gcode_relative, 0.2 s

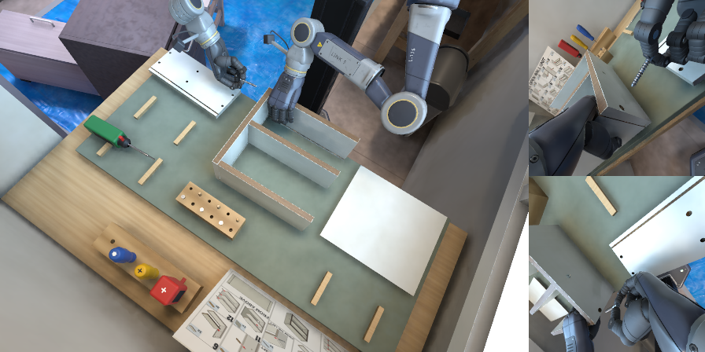R 325 -65 129, -14 98 -15, 20 -13 -97, 0, tips 18 35 106, 19 52 107, 7 44 68, -10 42 60, -21 40 55. L 321 56 69, -1 18 -98, -100 2 2, 10, tips 5 -31 123, 21 -56 125, 5 -56 125, -12 -55 121, -29 -55 110. Base. Camera 786 240 840, -33 -14 -93, -55 83 7

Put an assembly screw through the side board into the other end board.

T1 G91 G1 X-3.8 Y12.1 Z-9.5 A2.1 B4.5 C-4.5 S0.0
T1 M100 (middle) 0.0 -0.1 -1.2
T2 G91 G1 X0.0 Y0.0 Z0.0 A0.0 B0.0 C0.0 S0.0
